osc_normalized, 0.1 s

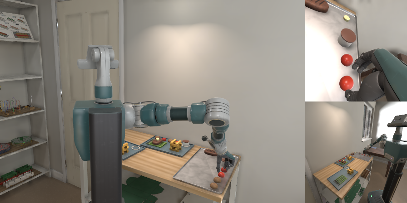R 113 -660 48, 2 4 -100, 35 -93 -3, 47, tips 15 15 125, 24 78 125, 6 77 125, -10 40 66, -21 39 60. Base. Camera -922 28 691, 95 -24 -22, -24 -97 3

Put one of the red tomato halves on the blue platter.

[-0.001, 0.003, -0.005, 0.000, 0.000, 0.000, 0.02, 0.000, 0.000, 0.000, 0.000, 0.000, 0.000, 0.000, 0.000, 0.000, 0.000, 0.000, 0.000, 0.000, 0.000, 0.000, 0.000, 0.000, 0.000]
